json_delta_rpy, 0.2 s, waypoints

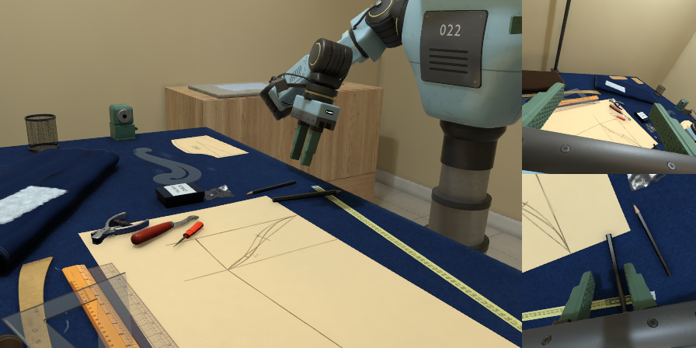R 316 -168 98, 27 -4 -96, -15 -99 0, 39. L 366 316 359, 77 -63 -7, -62 -77 14, 110. Camera 879 607 364, -49 -82 -31, -86 51 2

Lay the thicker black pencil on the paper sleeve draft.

{"right": {"position": {"x": -7.3, "y": -0.2, "z": -13.0}, "grip": 0.32}, "left": {"position": {"x": 0.2, "y": -0.1, "z": 0.0}}}
